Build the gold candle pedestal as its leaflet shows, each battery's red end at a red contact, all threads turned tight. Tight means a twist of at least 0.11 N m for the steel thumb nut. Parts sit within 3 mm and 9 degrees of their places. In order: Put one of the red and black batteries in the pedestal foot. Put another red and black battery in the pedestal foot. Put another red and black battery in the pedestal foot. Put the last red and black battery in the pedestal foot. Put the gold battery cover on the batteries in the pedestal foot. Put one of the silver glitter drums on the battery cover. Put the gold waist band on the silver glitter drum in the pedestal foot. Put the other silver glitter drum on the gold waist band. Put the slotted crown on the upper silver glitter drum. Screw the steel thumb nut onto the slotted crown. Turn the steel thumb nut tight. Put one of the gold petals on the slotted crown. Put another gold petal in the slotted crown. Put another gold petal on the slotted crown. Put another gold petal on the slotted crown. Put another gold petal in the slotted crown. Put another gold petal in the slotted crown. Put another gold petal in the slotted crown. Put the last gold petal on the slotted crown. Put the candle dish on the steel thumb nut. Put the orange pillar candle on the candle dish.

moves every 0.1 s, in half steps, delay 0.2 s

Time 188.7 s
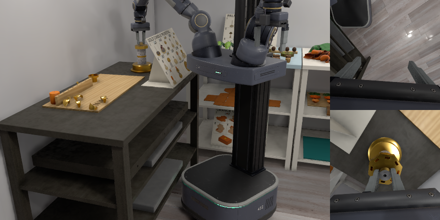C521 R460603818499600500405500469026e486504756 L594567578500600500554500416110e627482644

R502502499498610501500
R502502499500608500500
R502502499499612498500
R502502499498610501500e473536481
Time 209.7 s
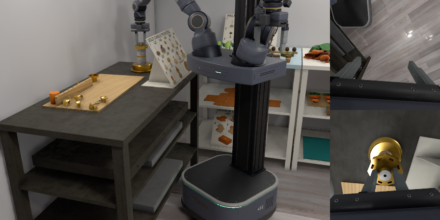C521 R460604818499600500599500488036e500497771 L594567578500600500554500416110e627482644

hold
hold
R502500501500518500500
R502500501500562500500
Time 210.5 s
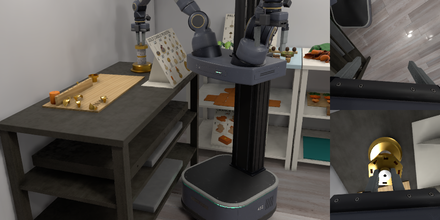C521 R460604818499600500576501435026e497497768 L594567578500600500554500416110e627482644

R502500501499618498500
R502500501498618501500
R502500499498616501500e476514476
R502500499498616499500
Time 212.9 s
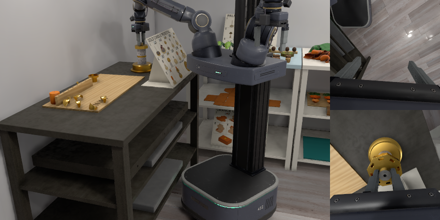C521 R460604818500600500578500562026e470525743 L594567578500600500554500416110e627482644

R501500502500518500500
hold
hold
R501500502500498500510
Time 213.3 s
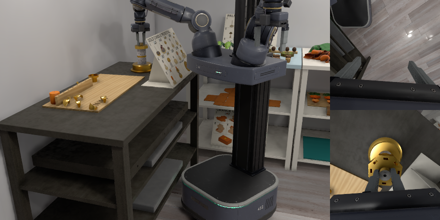C521 R460604818500600500595500531026e468529742 L594567578500600500554500416110e627482644

hold
hold
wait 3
R504498501500484500500
R504498501500442500500e506488505
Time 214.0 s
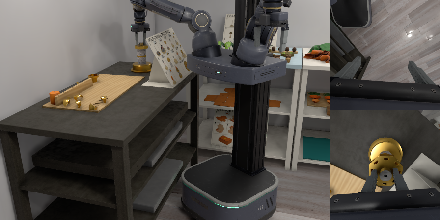C521 R459604818500600500595500531036e468529742 L594567578500600500554500416110e627482644

R504498501500406500500
R502498499500392500500
R502498499501390502500e516470510
R502498499501388502500
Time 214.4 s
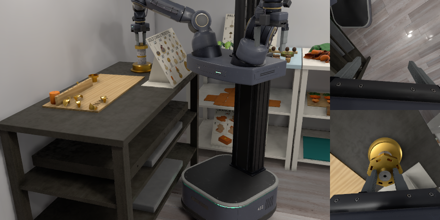C521 R460604818500600500577500563036e469526743 L594567578500600500554500416110e627482644

R502500501500390500500
R502498501500390500500e517470516
R502498501500388500500
R502498499500388500500
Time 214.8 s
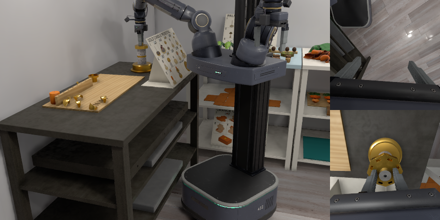C521 R460604818500600500510500600036e473519746 L594567578500600500554500416110e627482644

R502498501501390502500e522472516
R502498501501392502500
R502498499500392500500
R502498499500388500500
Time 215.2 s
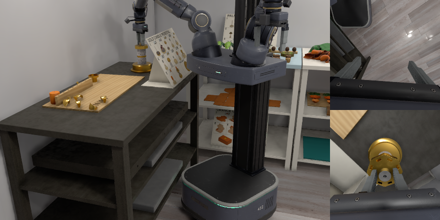C521 R460604818500600500435500576036e477513749 L594567578500600500554500416110e627482644

R502498501500388500500
R502498501500390500500e523476522
R502498499501390502500
R502500499501388502500
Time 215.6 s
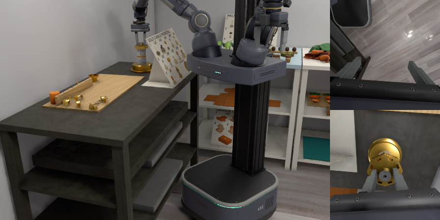C521 R460604818500600500400500507036e482507754 L594567578500600500554500416110e627482644

R502500499500388500500e523482522
R502498501500390500500
R502498499500388500500
R502498501501392502500
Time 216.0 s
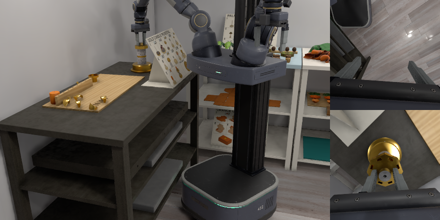C521 R460604818500600500425499434036e487502759 L594567578500600500554500416110e627482644

R502498499501390502500e520490517
R502498501501388502500
R502498499502406499500
R502498501502448499500
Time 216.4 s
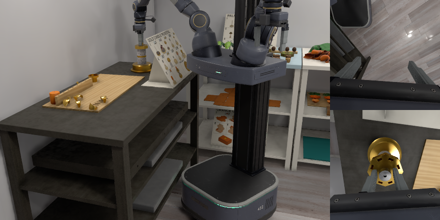C521 R460604818499600499495499400036e492500764 L594567578500600500554500416110e627482644

R502500499500482500500
hold
R500498500500502500464
hold
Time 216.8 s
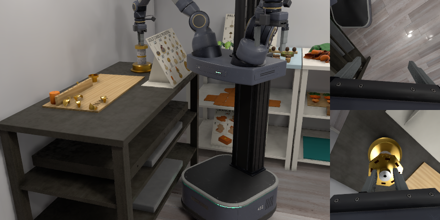C521 R460604818500600500539500408036e494499766 L594567578500600500554500416110e627482644

R502498499500500500500
hold
hold
hold
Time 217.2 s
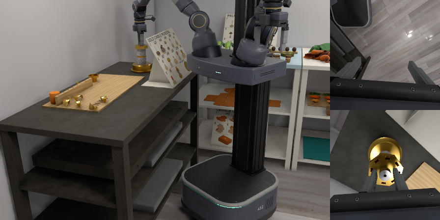C521 R460604818500600500538500408036e494499766 L594567578500600500554500416110e627482644

R502500499500518500500
R502500499500560500500
R502500499500598500500
R502500499500614500500
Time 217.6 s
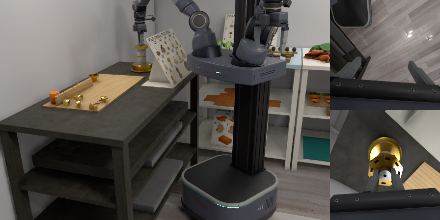C521 R460604818500600500534500406026e494499765 L594567578500600500554500416110e627482644

R502500499500616500500e474514475
R502500499498614501500
R502500499498614501500
R502500499500616500500
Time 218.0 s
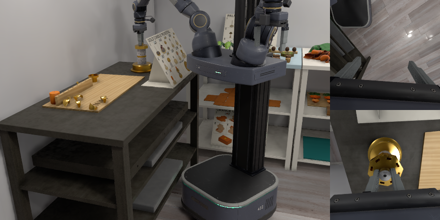C521 R460604818500600500460500408026e490501761 L594567578500600500554500416110e627482644

R502500499498618501500e469524472
R502500499498616501500
R502500499500608500500
R502500499500594500500
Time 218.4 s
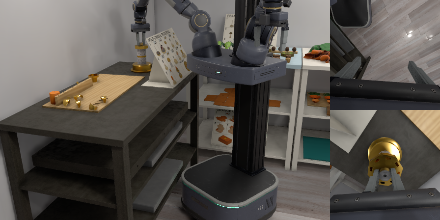C521 R460604818499600500405499467026e485504756 L594567578500600500554500416110e627482644

R502500499500582500500
R502500499498578501500e480524483
R502500499498574501500
R502500499498574501500
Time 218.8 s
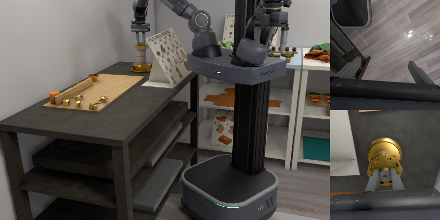C521 R460604818499600500407499536026e480509752 L594567578500600500554500416110e627482644

R502500499499566498500
R502500499499550498500
R502500499500534500500
R502498499500494500500
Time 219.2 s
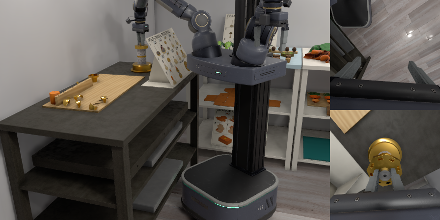C521 R460604818500600500440500580026e476514749 L594567578500600500554500416110e627482644

hold
hold
hold
hold
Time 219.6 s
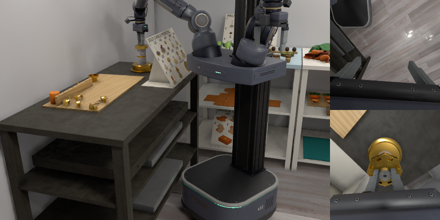C521 R460604818500600500441500581026e476513749 L594567578500600500554500416110e627482644

R502498499500498500513
hold
hold
hold
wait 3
